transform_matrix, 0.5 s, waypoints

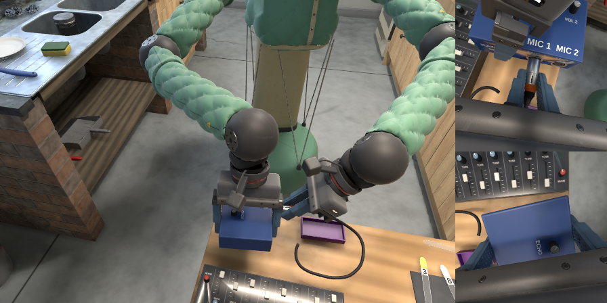R 1052 -241 121, 25 -2 -97, -8 -100 0, 100. L 1010 -152 125, -5 -62 -78, -100 8 0, 18. Camera 1385 -271 665, -71 -1 -70, -1 100 -1
right matrix: 0.965 -0.077 0.249 1.052 -0.074 -0.997 -0.024 -0.241 0.251 0.005 -0.968 0.121; gripper: 0.100
left matrix: -0.062 -0.997 -0.053 1.010 -0.781 0.082 -0.619 -0.152 0.622 0.003 -0.783 0.125; gripper: 0.018

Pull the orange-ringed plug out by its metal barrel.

right matrix: 0.963 -0.089 0.253 1.052 -0.087 -0.996 -0.021 -0.242 0.254 -0.002 -0.967 0.122; gripper: 0.090
left matrix: -0.062 -0.997 -0.056 1.012 -0.776 0.083 -0.626 -0.128 0.628 0.005 -0.778 0.126; gripper: 0.000
